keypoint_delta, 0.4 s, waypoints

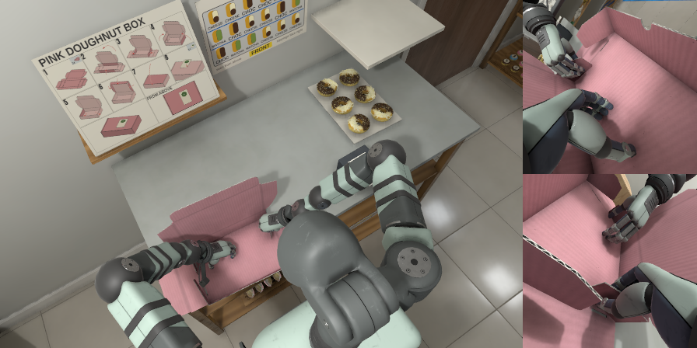R -50 1167 457, -8 98 16, -99 -6 -8, 0, tips 11 33 104, 14 42 105, 3 43 105, -11 45 102. L -206 1168 355, -13 99 -7, -82 -14 -55, 61, tips 13 -3 105, 18 -76 105, 4 -76 105, -10 -76 102. Base. Camera 1987, -6 86 50, 100 7 0

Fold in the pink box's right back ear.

R493503508500500498500500496t505520491i502488495m501495498r501496499 L497504496497496484498502497t500500500i500500500m501498502r500499500 B500500501
